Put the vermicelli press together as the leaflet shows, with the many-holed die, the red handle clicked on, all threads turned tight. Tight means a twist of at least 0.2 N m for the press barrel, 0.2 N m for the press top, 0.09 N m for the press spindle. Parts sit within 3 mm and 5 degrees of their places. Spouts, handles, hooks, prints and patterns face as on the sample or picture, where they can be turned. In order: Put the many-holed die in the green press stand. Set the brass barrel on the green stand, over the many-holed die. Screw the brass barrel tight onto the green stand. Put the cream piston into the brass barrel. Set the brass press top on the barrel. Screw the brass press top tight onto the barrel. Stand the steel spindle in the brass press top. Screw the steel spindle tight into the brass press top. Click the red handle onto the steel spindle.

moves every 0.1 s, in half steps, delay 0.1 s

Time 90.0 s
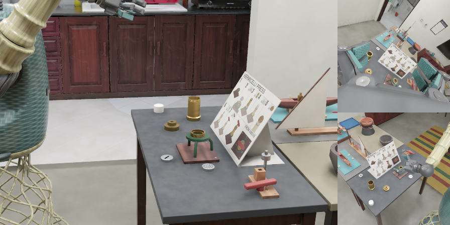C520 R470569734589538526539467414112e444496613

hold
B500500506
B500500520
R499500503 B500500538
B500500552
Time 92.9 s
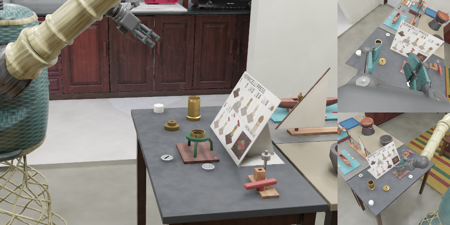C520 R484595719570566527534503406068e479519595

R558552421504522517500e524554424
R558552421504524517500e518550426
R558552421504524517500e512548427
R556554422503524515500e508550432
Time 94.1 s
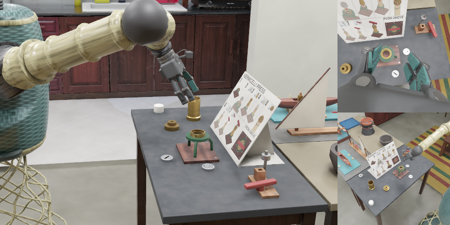C520 R521636668551586497475512404068e484552555

R547580440499528510500
R543582445498528508500
R541586449497528507500
R536586457499528506500
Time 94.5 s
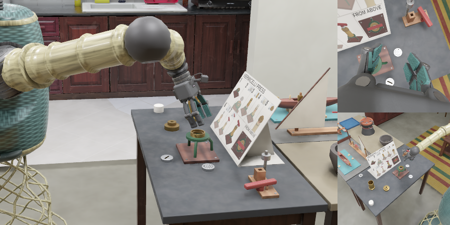C520 R531654656543589487454509412068e487562552

R530584466498528504500
R522574476496528505500e523538521
R516564485496528505500
R511552491495528503500
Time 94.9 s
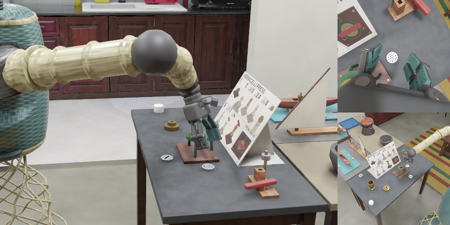C520 R537671649535591476435505424068e491570557

R507540496494526502500
R504528499494526502500
R502520499494524502500
R502512499496518501500
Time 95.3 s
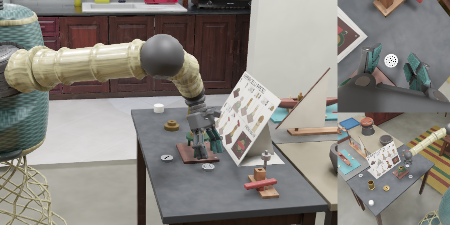C520 R538679648528590466422501438068e496573564

R500506500498512501500
hold
hold
hold
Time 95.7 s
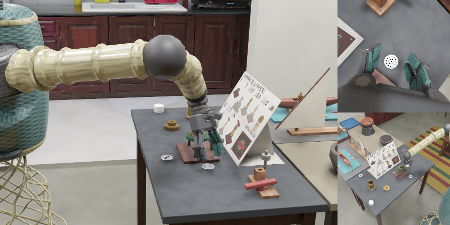C520 R538680648526590464418500442068e496573566

R500500500
R500502500
R502508496
R503516493
R504524492
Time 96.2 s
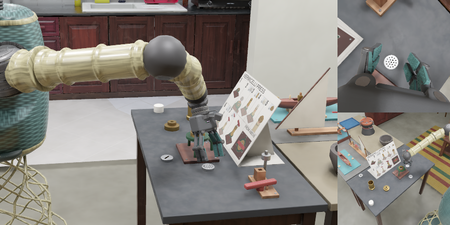C520 R539682648526590464418500442068e496574566

R504528495
R502524496
R499518498
R498510501
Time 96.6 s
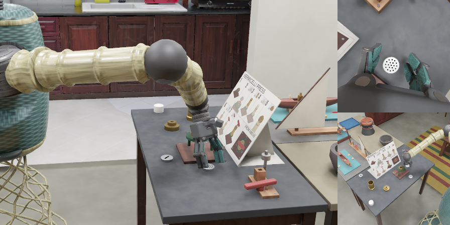C520 R539687647526590464418500442068e497577566

hold
R500500500
R500500500499500498460
R500500500500500500460
R498498501500500500460
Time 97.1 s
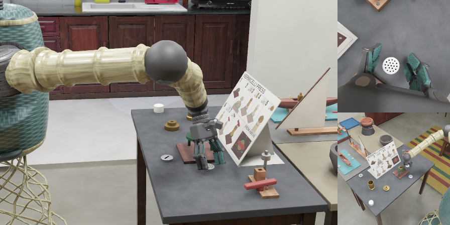C520 R539688647526589464419500442058e497577566

R500498500500502500460
R500500500500500500490
R501500502500500500490
R498498501500500500490
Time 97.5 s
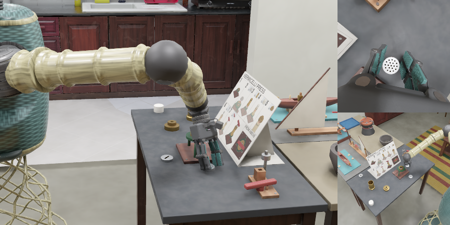C520 R539688647526590464418500442044e497577566

hold
hold
hold
hold
R500486500
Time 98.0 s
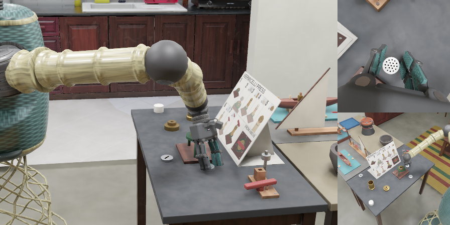C520 R539687647526590464418500442044e497577566

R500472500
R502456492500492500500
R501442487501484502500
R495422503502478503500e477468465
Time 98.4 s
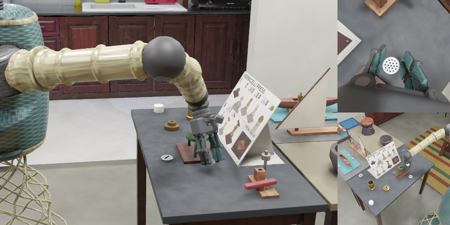C520 R540678645527590466422500437044e494572562

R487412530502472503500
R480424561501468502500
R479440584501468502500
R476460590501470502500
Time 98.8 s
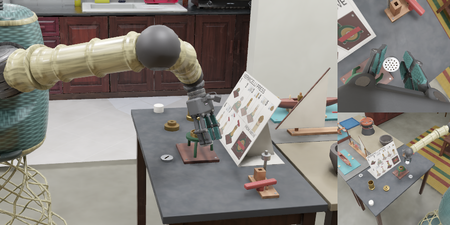C520 R536662657533591474438500421035e493564563

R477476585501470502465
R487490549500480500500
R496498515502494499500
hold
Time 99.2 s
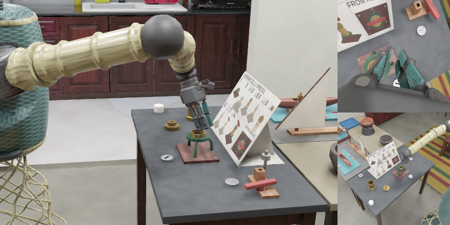C520 R533659668536591479450500413000e495561570

hold
hold
R498486501500500500540
R501472497500500500540
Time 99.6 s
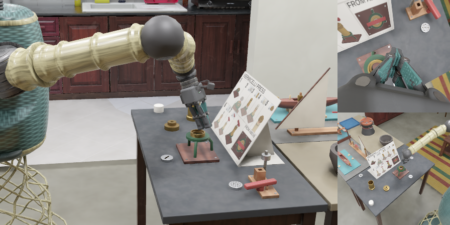C520 R533658668536591480450500413003e494561570

R510472479499502498540
R522480457498504497540
R534496432495506496524
R542512415494508494500
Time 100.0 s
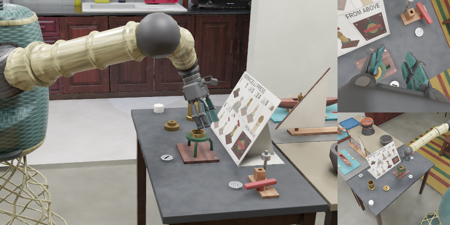C520 R537654659537590477448500415068e491559563

R545524408493508493500
R543528409494508492500e481526446
R541534413494508492500
R540542416494508494500
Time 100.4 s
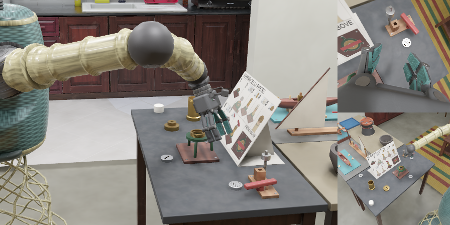C520 R547660639540587471443499418068e487564551

R539544424494506494500
R532546433494506492500
R526544445494508492500
R519542456494508492500
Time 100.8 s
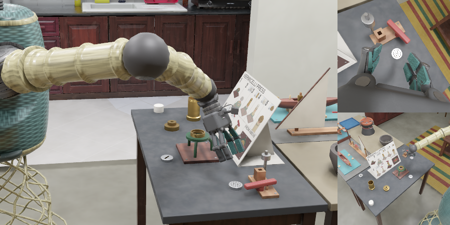C520 R554671623542584465438499421068e485569545

R515534468494508492500
R512528478494506492500
R506522487494506492500
R503516493496506493500
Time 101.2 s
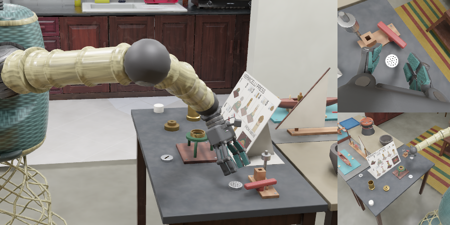C520 R557677618545580460434500425068e486572546

R502510496497504495500
R501506497498502497500
R499502498499502498500
R498500501
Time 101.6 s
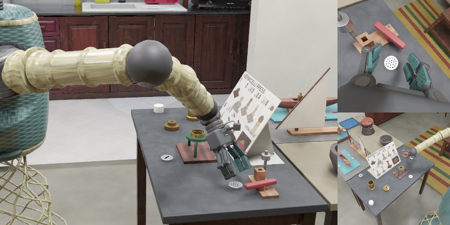C520 R558679617546578457432500427068e487573548

hold
hold
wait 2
R504506495
R508516490
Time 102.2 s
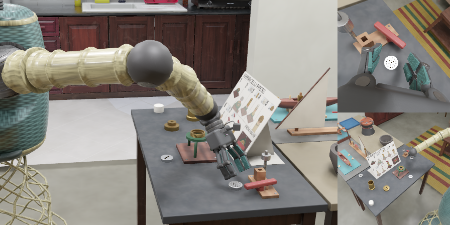C520 R558680617546578457432500427068e487574548

R508524490
R506526494
R502522499
R500516500
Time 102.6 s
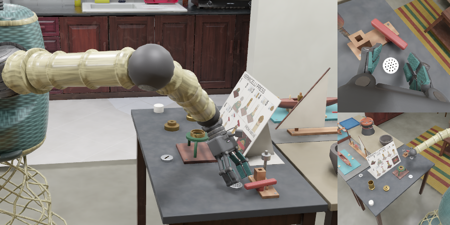C520 R559685615546578457432500427068e488576548

R500508500
R500504500
hold
R499498503499500498460
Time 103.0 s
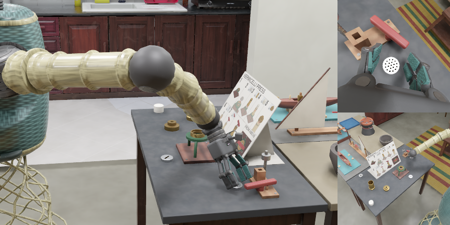C520 R559687615546578457432500427068e489577549

R499498503499500498460
R498498501500500500460
R500498500500500500460
R500498500500500500490
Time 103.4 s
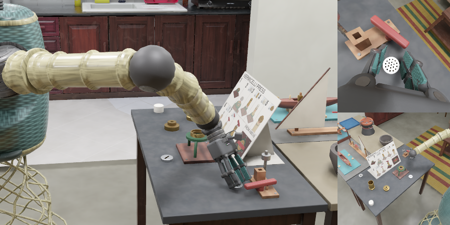C520 R559686615547577457432500427045e489577549

R498500501500500500490
R498498501500500500490
hold
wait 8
R498486501
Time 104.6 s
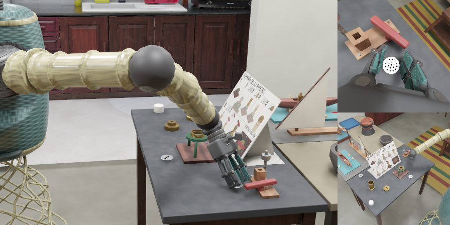C520 R559686615547577457432500427045e489577549

R499470503
R495452511501494502500e487484484
R488440522501488504500e483476482
R478430543501482504500e486468490
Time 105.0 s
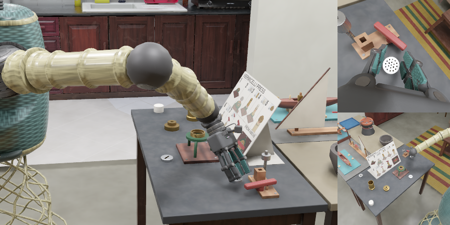C520 R558677617548578460436500423045e486573546

R468430567502478503500
R460438584502476503500
R455450592502476503500
R454462597502476503500
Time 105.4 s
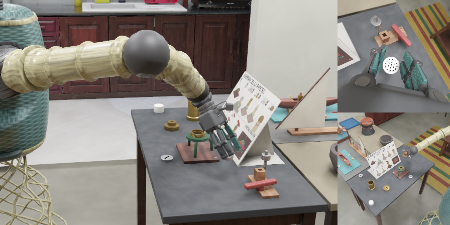C520 R550664634552580470450500413045e486565549

R454468600501476502500
R452478601501476502500
R452484601501476502500
R455490595501474502500
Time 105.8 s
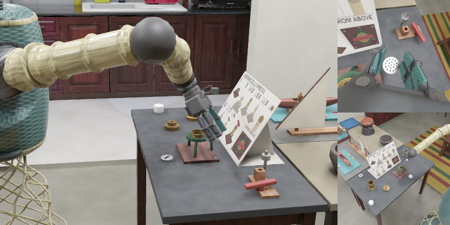C520 R539658656556581480467500406045e490560561

R459496587502474499500e519496550
R464502576502476499500e518502541
R468506564501476497500
R477506552501476497500
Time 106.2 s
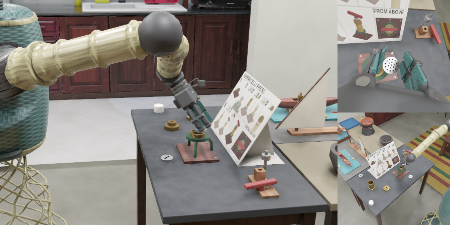C520 R531658673559580491485500401045e494559571

R480506539501476497500
R485506529502476496500
R492504520501478494500
R494502513499484496500
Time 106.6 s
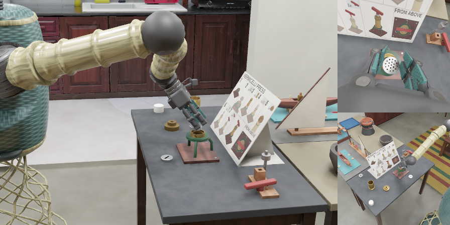C520 R528660680563578502503500400045e495559573

R496502508499490498500
hold
hold
R500500500
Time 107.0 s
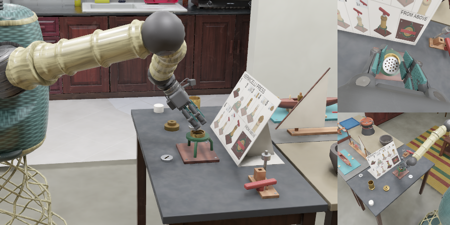C520 R528660681563578504507500400045e495559573

hold
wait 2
R506500501
R511502502
R513506501
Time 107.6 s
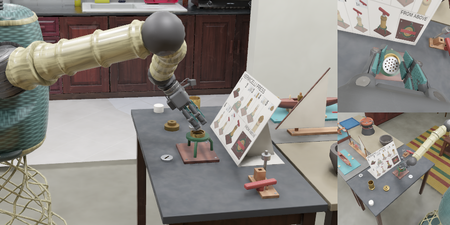C520 R529660682563578504507500400045e495559573

R510508501
R507510500
R503512501
R501512502
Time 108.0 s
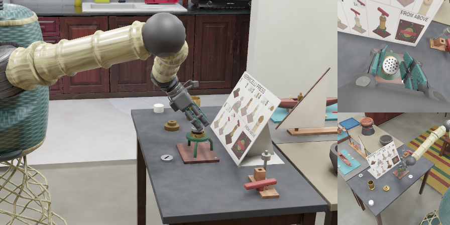C520 R531662681563578504507500400045e496561573

R498512501
R498510501
R500508500
hold
